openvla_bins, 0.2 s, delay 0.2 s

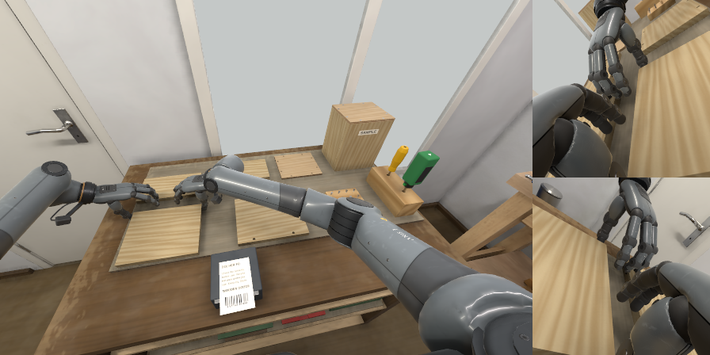R -258 89 688, -24 68 69, -96 -29 -5, 75, tips 19 6 125, 28 97 125, 6 98 125, -17 98 121. L -424 107 663, 22 62 75, -84 52 -18, 74, tips 19 -7 125, 28 -97 125, 6 -98 124, -17 -97 121. Base. Head -8 43. Camera 575, 0 -73 -68

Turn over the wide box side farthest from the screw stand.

128 127 127 128 128 128 205 127 123 128 128 128 128 128 128 128 128 128 128 128 127 127 128 128 128 205 127 134 128 128 128 128 128 128 128 128 128 128 128 128 128 128 128
